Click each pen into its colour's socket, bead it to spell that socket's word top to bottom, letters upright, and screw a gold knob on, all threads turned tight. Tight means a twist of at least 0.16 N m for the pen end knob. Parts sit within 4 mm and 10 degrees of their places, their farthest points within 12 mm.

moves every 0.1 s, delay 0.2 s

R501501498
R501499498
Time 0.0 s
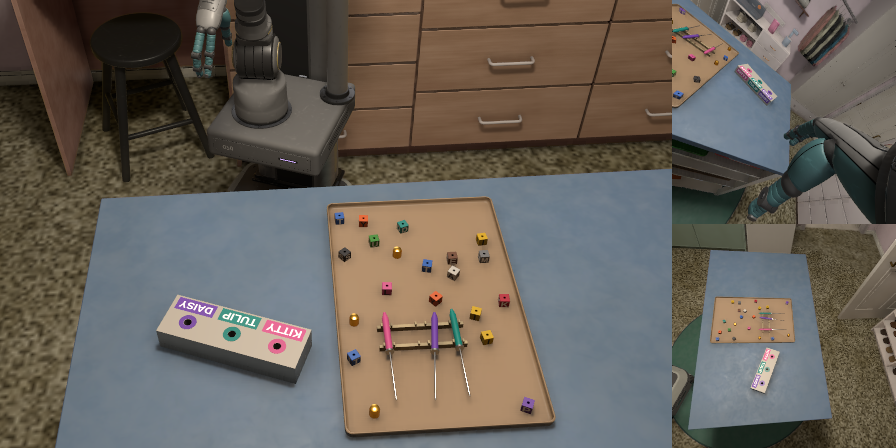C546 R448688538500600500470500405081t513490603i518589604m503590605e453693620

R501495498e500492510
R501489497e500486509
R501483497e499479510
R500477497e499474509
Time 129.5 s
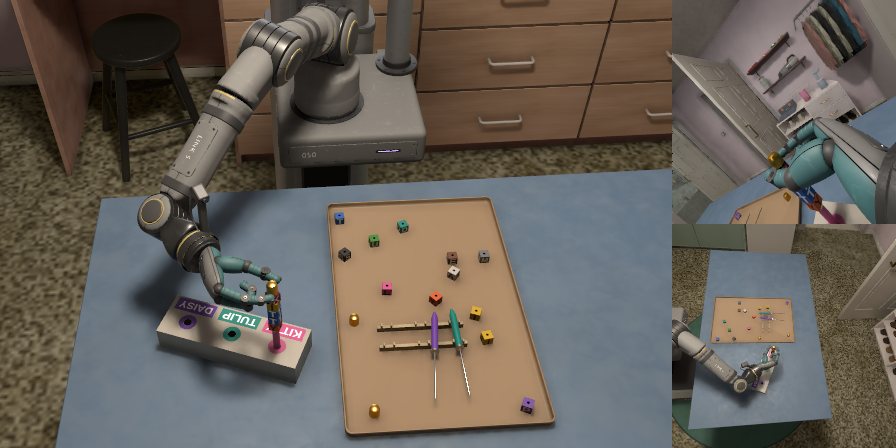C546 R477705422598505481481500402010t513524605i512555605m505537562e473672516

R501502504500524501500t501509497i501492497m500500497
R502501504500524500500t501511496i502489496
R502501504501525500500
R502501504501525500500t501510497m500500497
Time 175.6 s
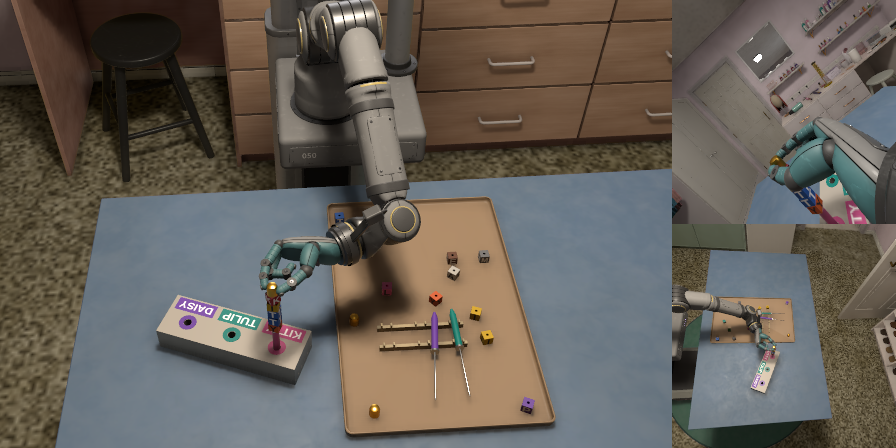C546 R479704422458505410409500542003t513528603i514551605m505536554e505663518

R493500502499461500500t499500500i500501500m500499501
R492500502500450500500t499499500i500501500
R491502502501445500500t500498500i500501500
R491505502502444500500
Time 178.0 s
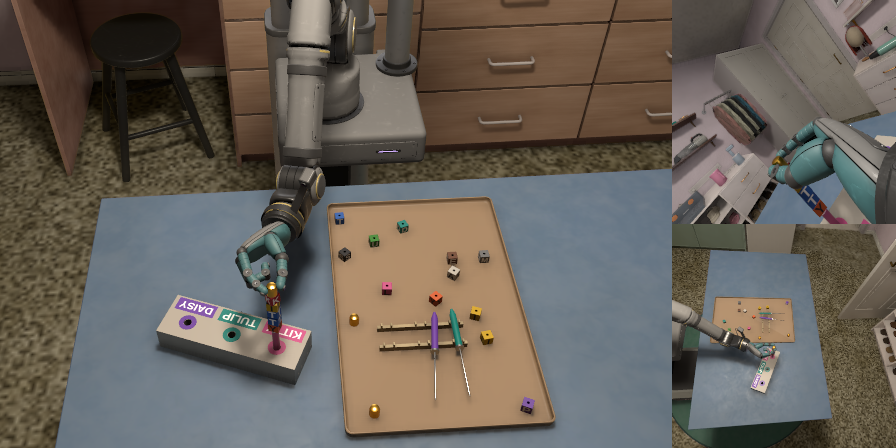C546 R478704422528504404404499472003t512529604i513552605m506537558e491650528

R509504502501552499500m500500497
R507505502502541499500
R504504503501526499500
R502504503501509499500m500501499
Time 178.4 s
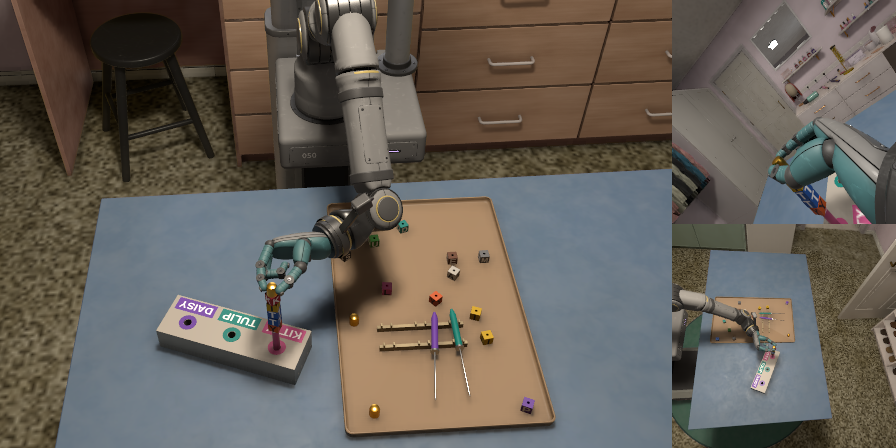C546 R478704422470504405405499530003t513529604i513551605m506537554e503658521

R499503502500492499500t500506498i501494498
R496502502500473500500t499501500i500499500m500500501
R493501502500459500500t499499500i500501500m500499501
R491502503500449500500t499499500i499501500
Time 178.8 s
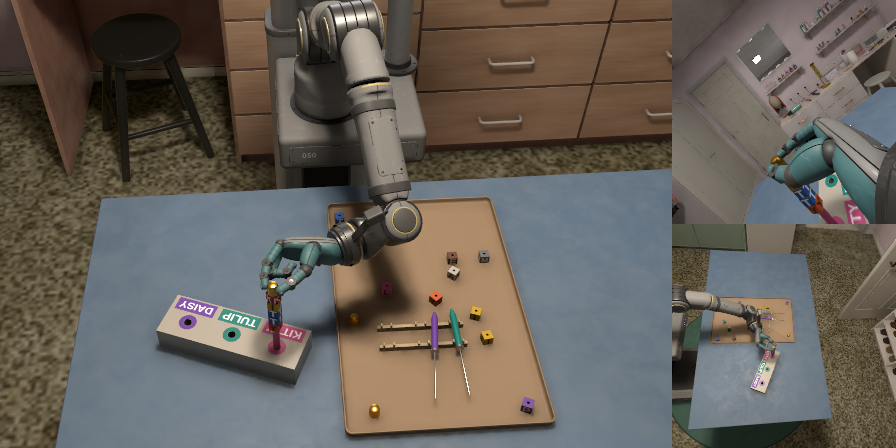C546 R479704422461505408408500539004t514528604i514552605m506537553e506664517

R491503503501445499500t500498500i500502500
R491505502502444499500t500497500i500502500
R492506501503444499500
R492506500503444500500t500497500m500500503
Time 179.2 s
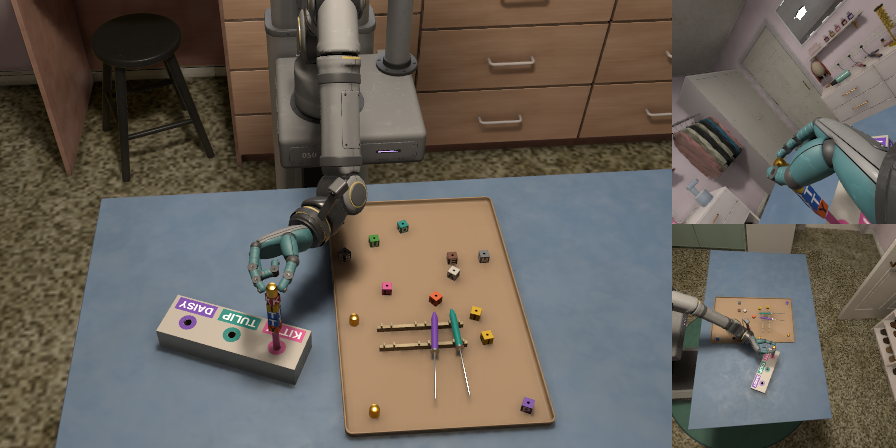C546 R478703422513503401401499487007t513526605i513554605m506536554e499652526

R492506499503444500500m500500505
R492506497502444501500m500500505
R492506496502442501500m500500502
R492506496502446501500m499500502
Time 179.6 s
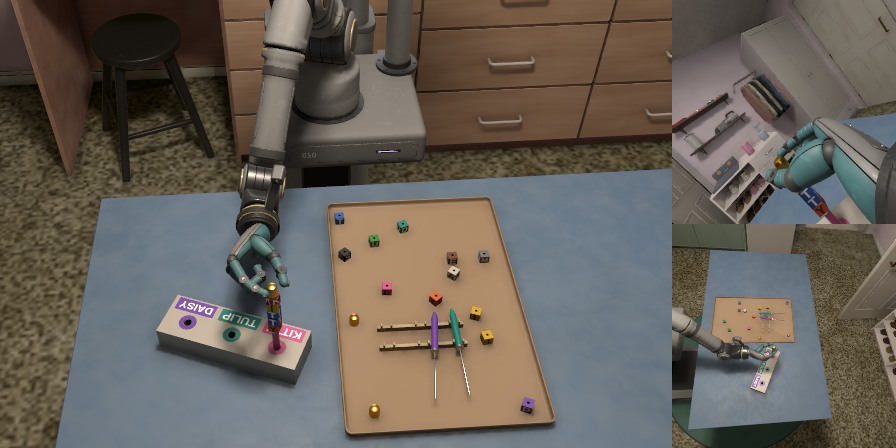C546 R478703421566503425425499434010t513523605i513556606m506536558e485651528

R493507498503455501500
R495507500503468501500m500500502
Rm500500502
hold
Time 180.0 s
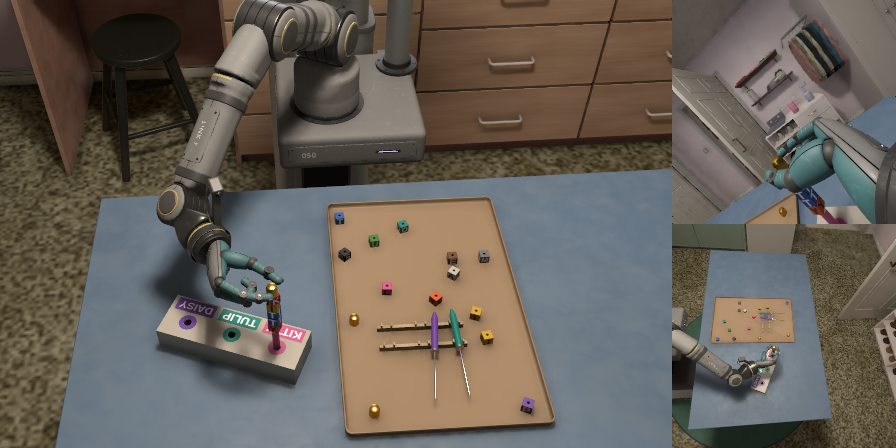C546 R477704421597505475475499403011t513523605i513556606m505536560e470669519

hold
R500501500500499500500
hold
hold
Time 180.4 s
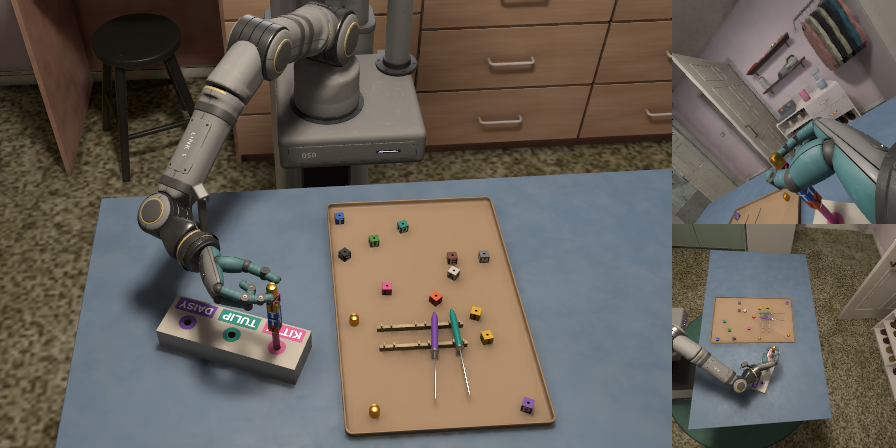C546 R477705422598505482482500402011t513523605i513556606m505536562e469672518

hold
Rt500503500i500497500
R500501500500502500500t500502500
R500501501500508500500t500506498i500494498m500501499
R501500502500516500500t501509497i501490497m500500498
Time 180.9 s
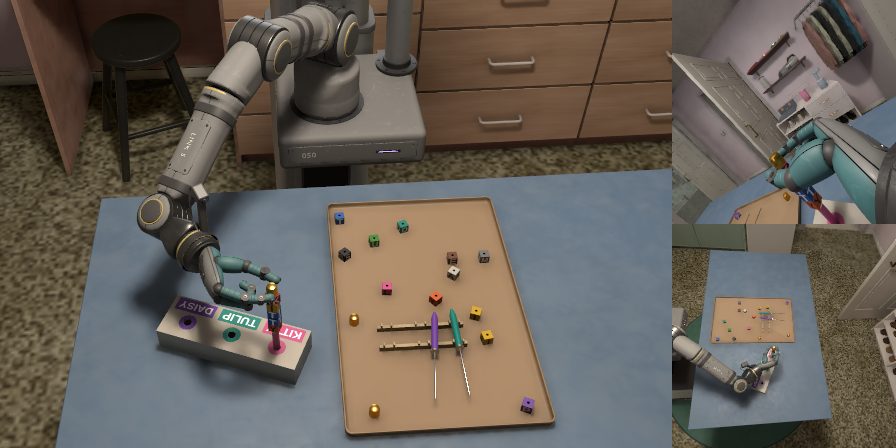C546 R477705422598505483482500402009t513524605i513555606m505536562e469672518

R502499504499530500500t500509497i501490496m500500497
R504499506499543500500i501491497
R505500508500551500500t501506499m500500497
R507501509501554500500t502507498e543456525
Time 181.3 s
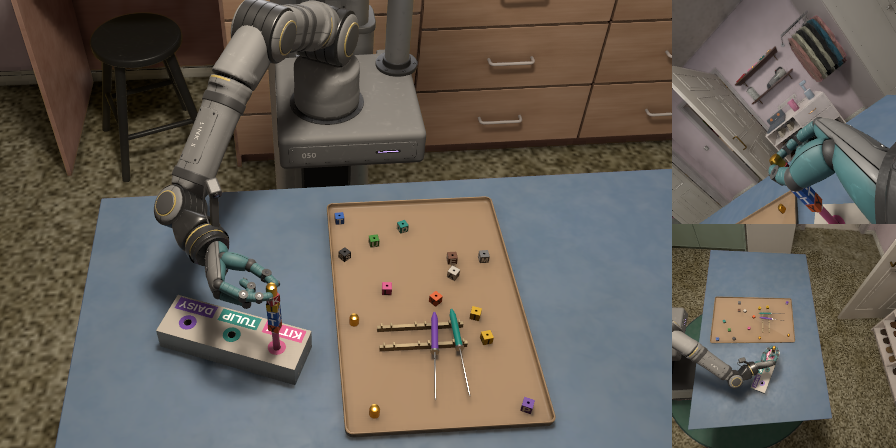C546 R477704421593504463463499407003t512528603i513551604m505536559e471666520

R508503508502555500500t504508498m500500497
R508503507501555500500
R508502506501555499500
R508502504501556499500i501492498m500500498
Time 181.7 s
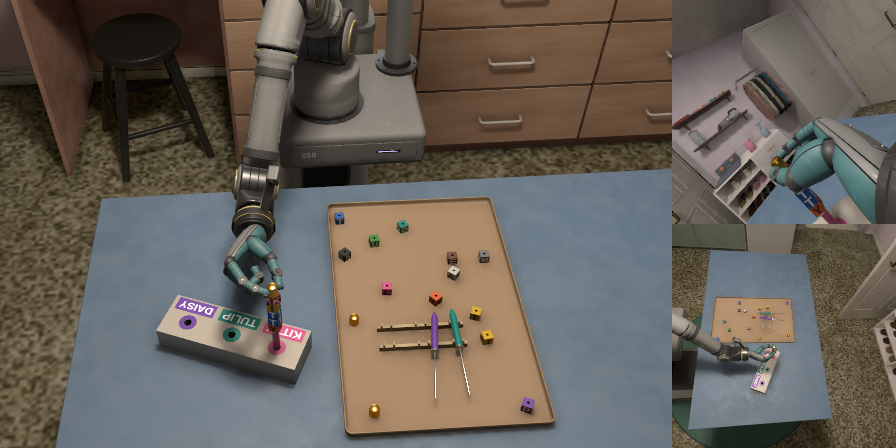C546 R478704422557504418418499443003t511528603i513551604m505536556e482652528

R509502502501557499500
R509502501501557499500
R509502501501554499500t505509498m500501499
R508503501501544499500
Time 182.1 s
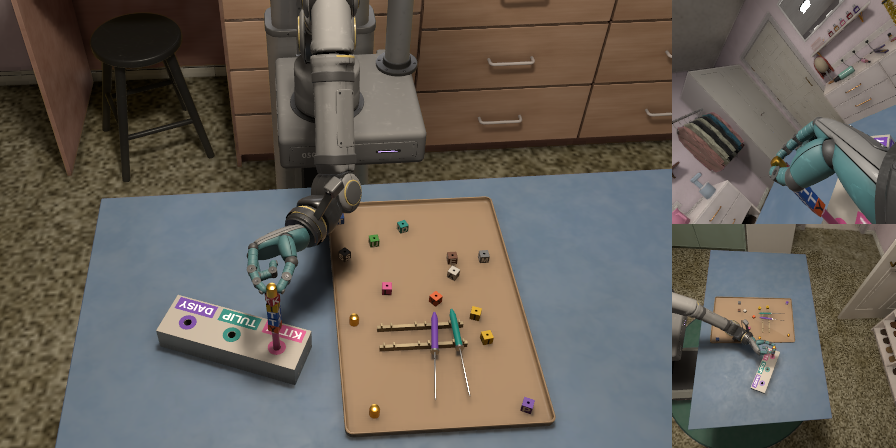C546 R478704422501504400400499499003t511528603i513552605m505536554e497652526

R505503501500530499500
R502503502500513499500
R499501502500496500500t503506498i501494498
R496500502500477500500t500502500i500498500
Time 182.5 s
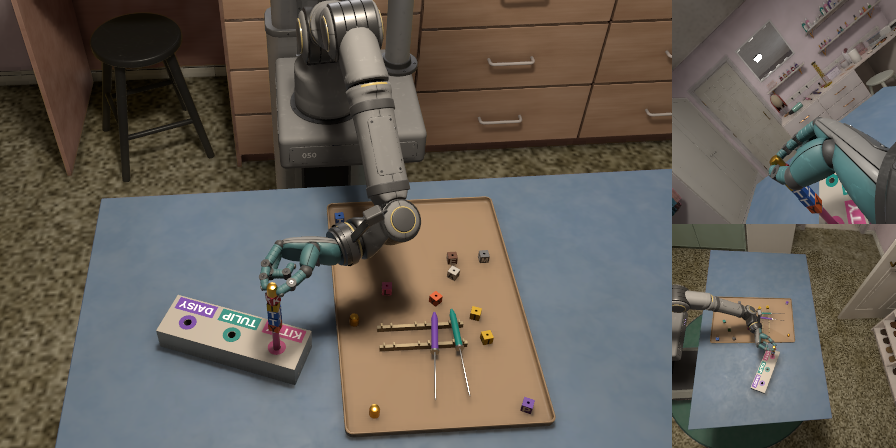C546 R479705422458505410409500542003t512529604i513552605m505537553e505663518

R493500502499461500500t499499500i500501500
R492500502500451500500t499499500i500501500
R491502502501446500500t500498500i500502500
R491505502502444500500
